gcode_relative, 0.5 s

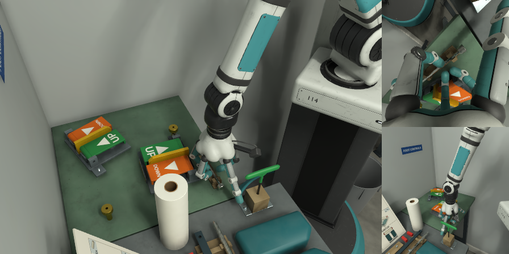R 391 -213 29, 5 -4 -100, 72 -69 6, 18, tips 0 -17 133, 111 -36 131, 10 14 133, -10 14 133, -112 -37 129. Base. Camera 918 59 754, -61 -40 -69, -54 84 0

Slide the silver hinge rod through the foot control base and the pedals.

G91 G1 X0.7 Y0.1 Z-11.8 A0.0 B0.0 C0.0 S18.8
